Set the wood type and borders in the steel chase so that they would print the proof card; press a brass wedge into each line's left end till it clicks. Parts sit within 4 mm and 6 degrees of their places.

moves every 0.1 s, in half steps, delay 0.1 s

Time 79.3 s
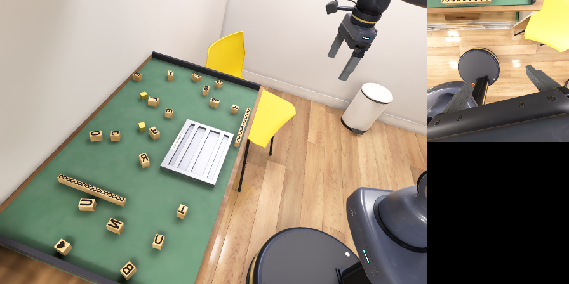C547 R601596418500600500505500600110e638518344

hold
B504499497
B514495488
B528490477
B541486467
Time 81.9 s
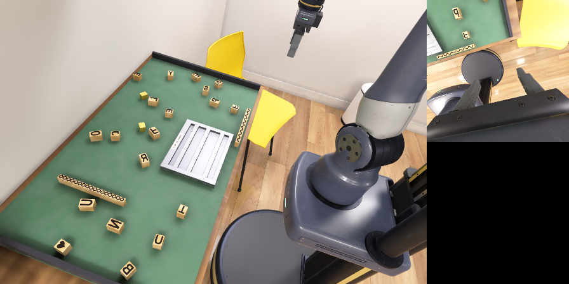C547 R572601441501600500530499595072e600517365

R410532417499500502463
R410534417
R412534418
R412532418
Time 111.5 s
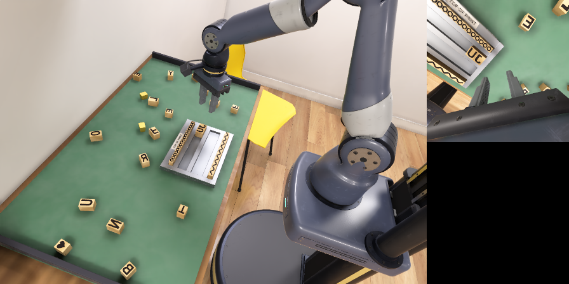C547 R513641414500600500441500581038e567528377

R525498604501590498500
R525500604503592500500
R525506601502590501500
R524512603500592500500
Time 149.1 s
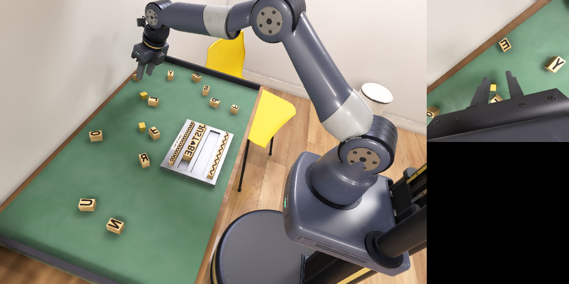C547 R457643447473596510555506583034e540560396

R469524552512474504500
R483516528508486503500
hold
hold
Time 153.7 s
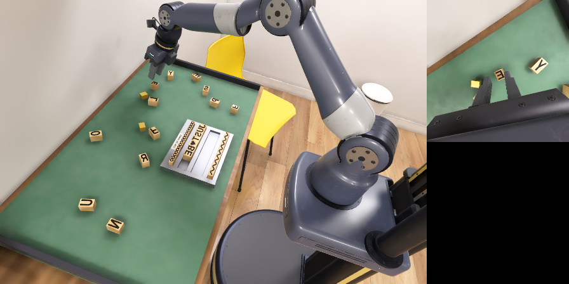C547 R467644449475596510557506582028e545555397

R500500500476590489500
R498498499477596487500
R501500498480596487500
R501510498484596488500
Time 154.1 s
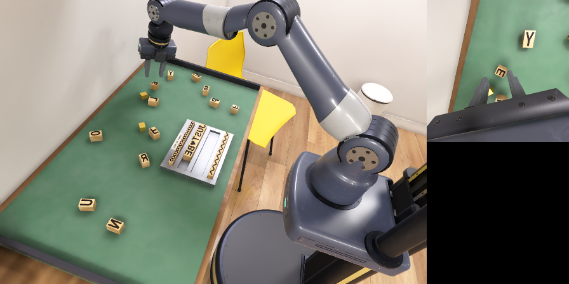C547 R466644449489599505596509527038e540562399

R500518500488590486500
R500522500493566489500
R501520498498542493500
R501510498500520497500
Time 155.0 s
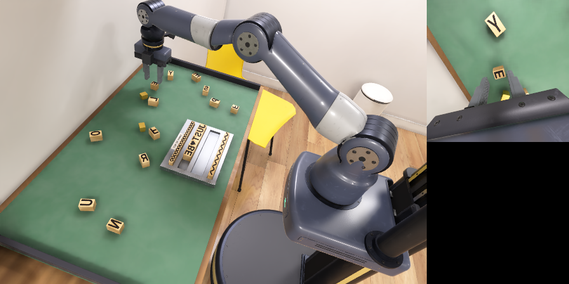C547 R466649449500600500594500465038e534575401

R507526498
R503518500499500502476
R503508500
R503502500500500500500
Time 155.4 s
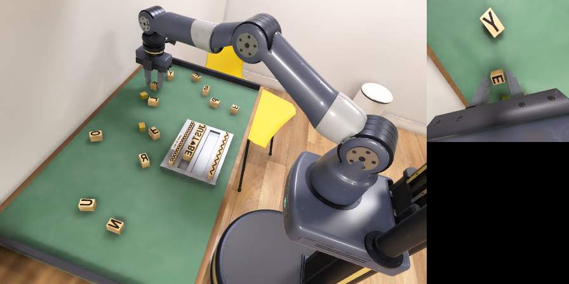C547 R467654448500600500593500464031e534576401

hold
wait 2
R501496498
R501480498
R502462497
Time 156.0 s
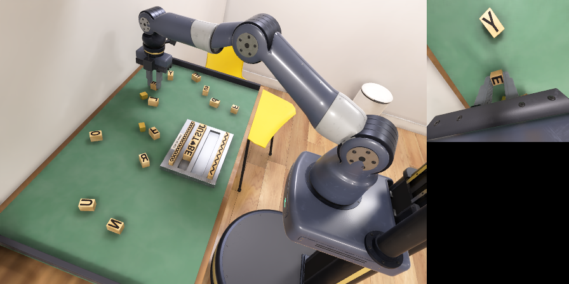C547 R467654448500600500593500464023e534576401

R507446488
R513440474
R521444450
R528456428500498500500
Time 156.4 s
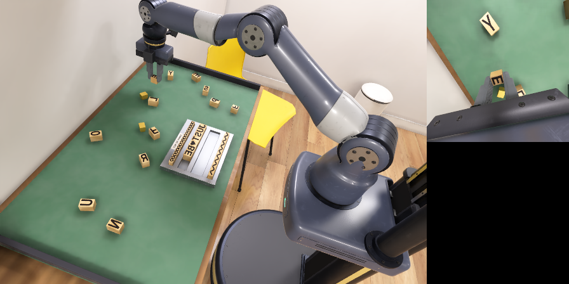C547 R468644446500600500593500464023e537568399

R536472409
R540490397
R543498394498498499500
R543498394
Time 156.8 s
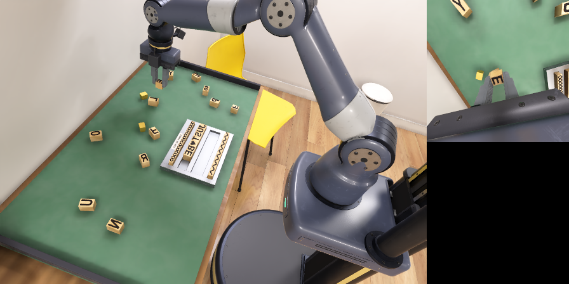C547 R475638427499600500594501465023e544549388

R543498394498498499500
R543498391
R543498394500498500500
R543498394
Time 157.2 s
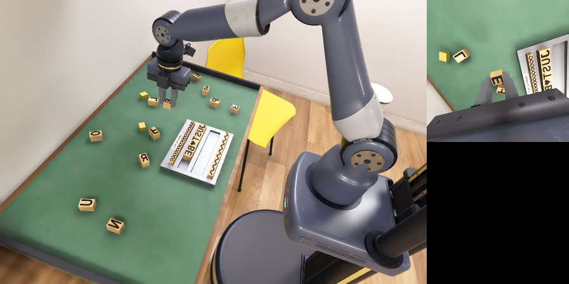C547 R483638404500600500594500466023e551537375

R544504392498498499500
R543514394498496499500
R540522397
R537526404
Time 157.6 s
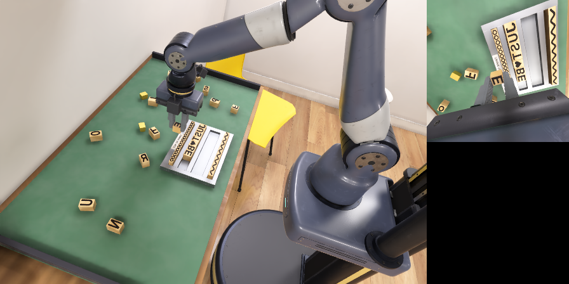C547 R492640381500600500595500468023e558530364

R530524429
R519520456
R509510482
hold
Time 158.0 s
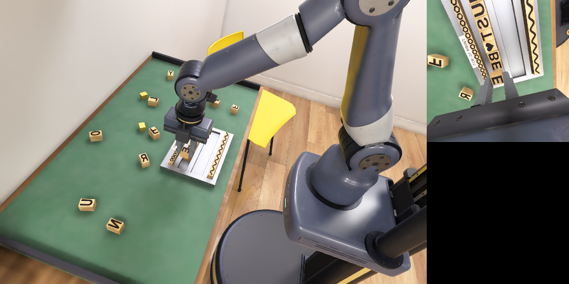C547 R498645364500600500595500469023e559528358

hold
hold
R500512500500498500500
R500524500
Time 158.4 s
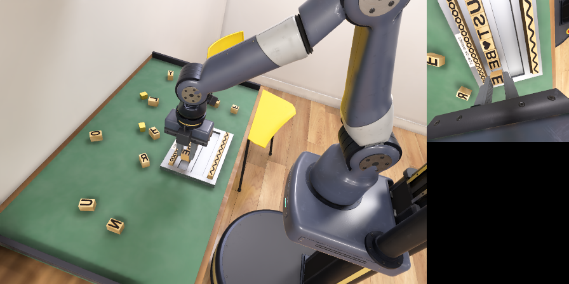C547 R499646364500600500595500469023e559528358

R502526501
R503522502
R502516504
R503512505
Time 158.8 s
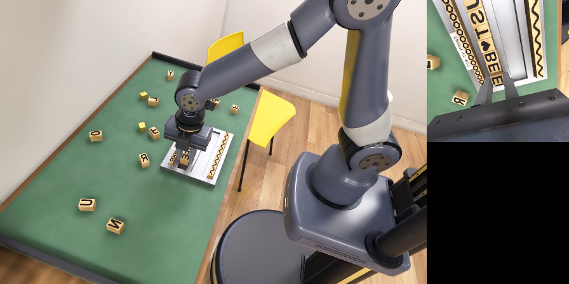C547 R499651364500600500595500470023e556530358

hold
hold
R502502501500500500510
R502502501500500500505
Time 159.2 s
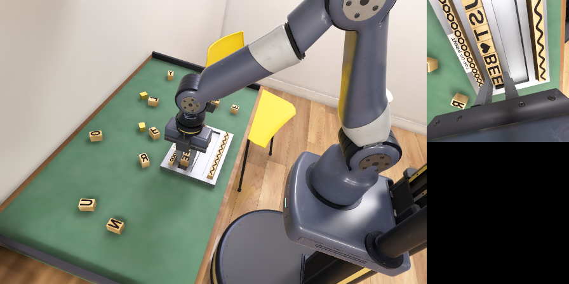C547 R499652364500600500595500469023e555531358

hold
R502498501
R502494501
R502480501
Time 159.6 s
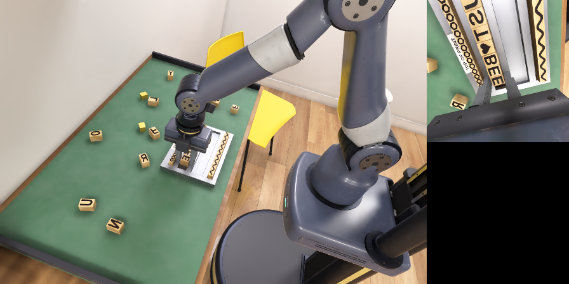C547 R499653365500600500595500469028e555531358

R500464503
R499448514500504500500
R496444528500510500500
R492458552500518500500
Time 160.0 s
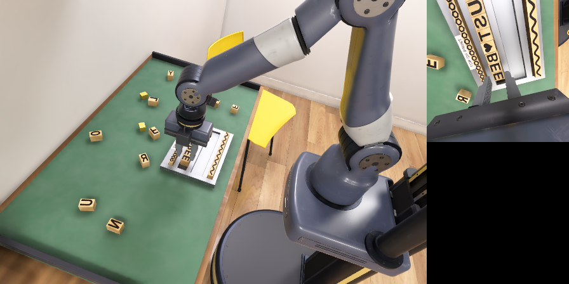C547 R499646366500600500595500468028e559529358

R485476577502526501518
R480490599499534502500
R479498611499538502500
R479500614502538501500
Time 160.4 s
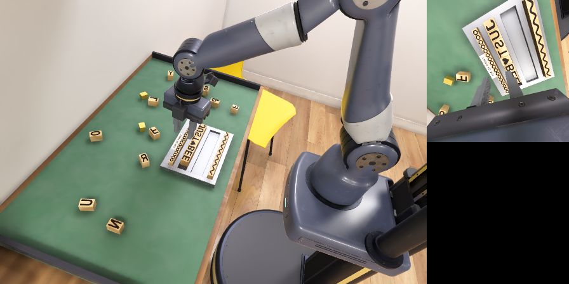C547 R495639381499600500587500451038e560529365

R478500615502540501500
R477500617502540501500
R478500615500538500500
R478498615499538502500
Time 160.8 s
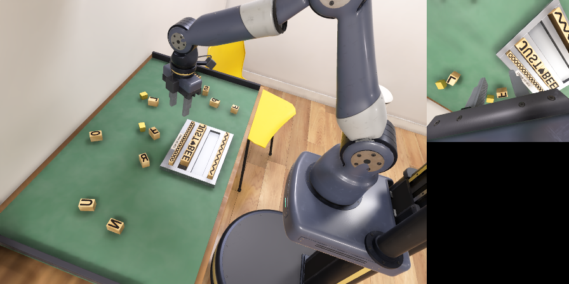C547 R490640406499600500569501428046e555535376

R478498615500540503500
R479500614502540501500
R479502614502540501500
R478512615500538503500
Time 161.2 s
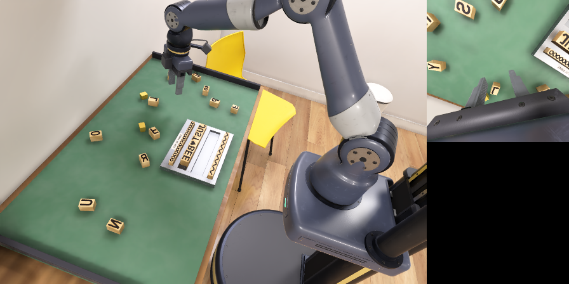C547 R485640431498600499545500410046e550544389

R477524614499538502500
R478530612499538502500
R478530605502536501500
R486524576502526501500
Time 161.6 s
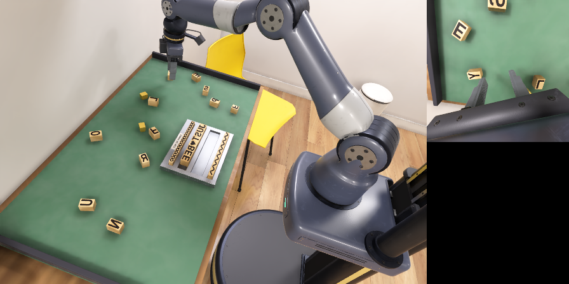C547 R480644457497600499517499401046e544563404

R493520545502516501500
R497508520502508501500
R498502506
hold
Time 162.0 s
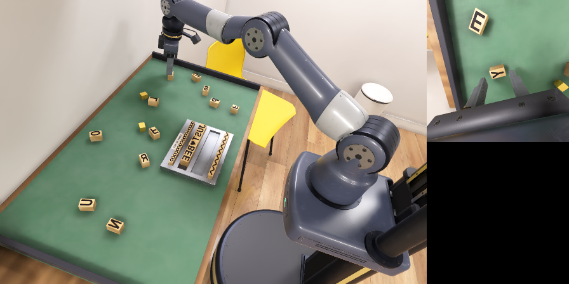C547 R478649468497600500502500400046e542578411

hold
hold
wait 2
R501496498
hold
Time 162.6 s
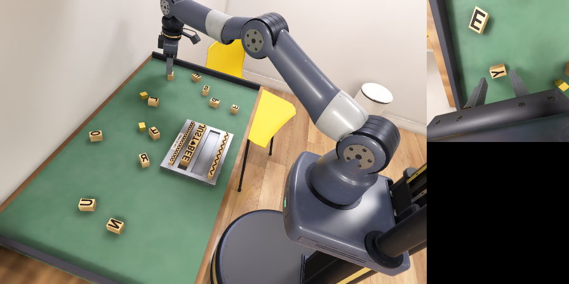C547 R478649468497600500503500400046e541578411

R501498498
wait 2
R505512497500502497500
R507526495499502494500
R505528497
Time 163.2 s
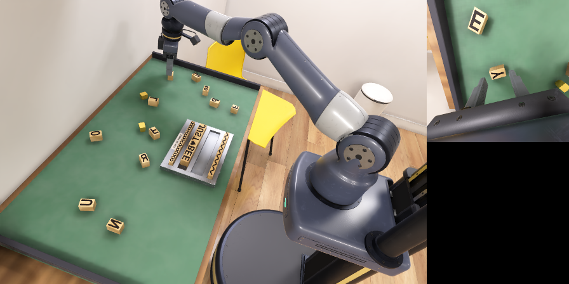C547 R478650468498600500502500400046e541578411

R504518498501500498476
hold
R501500498
hold
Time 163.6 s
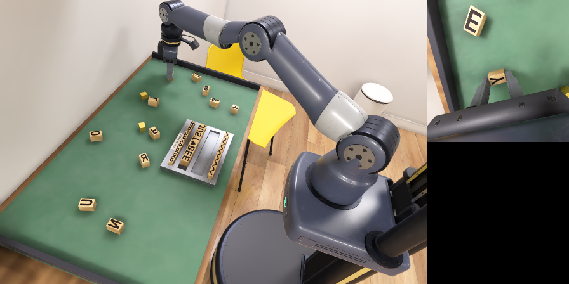C547 R479654468500600500502500400032e540580411

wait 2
R501496498
R501482498
R502462497
R507446488500494500500
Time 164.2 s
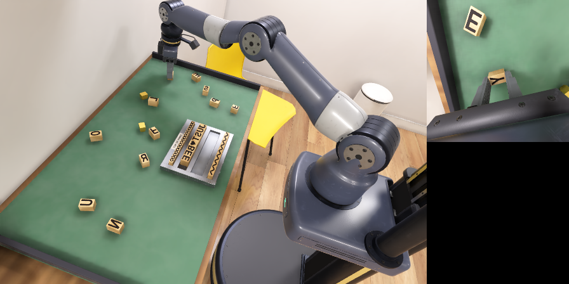C547 R479653468500600500502500400031e541580411

R515440474500488500500
R530444449500476500500
R543456427500464500500
R553476407498456499500
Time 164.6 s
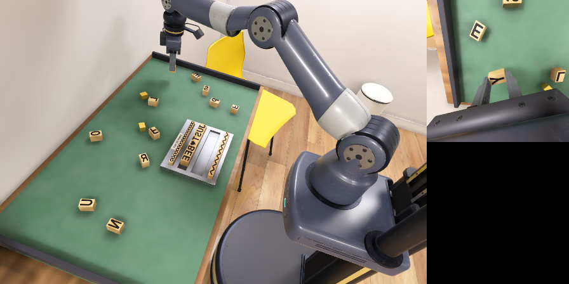C547 R482641462499600500512500401031e544566407

R559490393498450499500
R562498389498448499500
R565498388498448499500
R564500393498450499500
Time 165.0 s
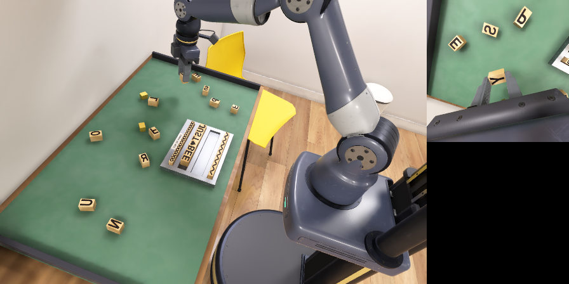C547 R494638440499600500546501411031e554543393

R564500390500448500500
R563506391500448500500
R563512391498448499500
R560520395498450499500
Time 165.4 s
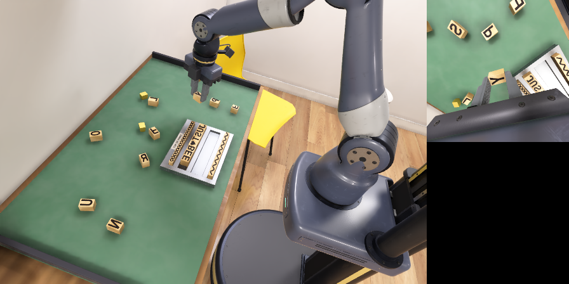C547 R507639417499600501577501436031e564530379

R557526402498454499500
R544524428498466499500
R527520455498478499500
R510512480498490499500
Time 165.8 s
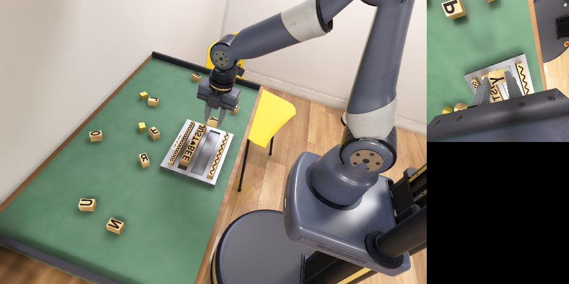C547 R518644396500600501594500465031e571524370

R504504495
hold
hold
hold
hold
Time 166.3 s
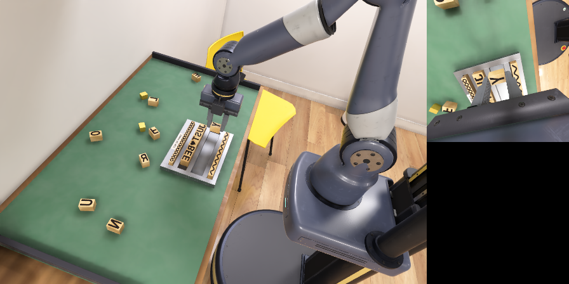C547 R520646394500600500595500469031e571524369

hold
hold
R500500503
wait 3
R501510498
R501520496
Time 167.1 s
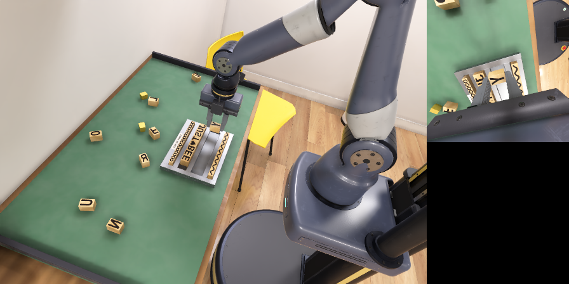C547 R520646394500600500595500469031e570524369

R502524497
R502520501
R502516504
R502512504
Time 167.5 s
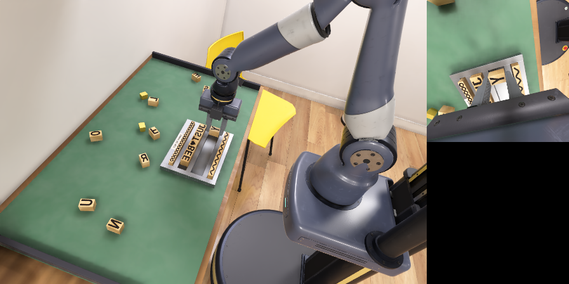C547 R520650394500600500595500469031e567526371

R502506504
hold
R502500501
hold
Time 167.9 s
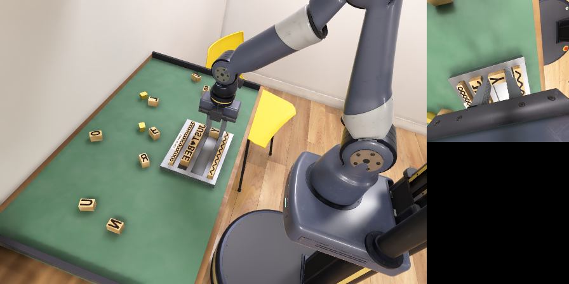C547 R520652394500600500595500469031e566527372

R500500500502498501510
R500500500502498501505
R502500501500500500500
hold
R503496500
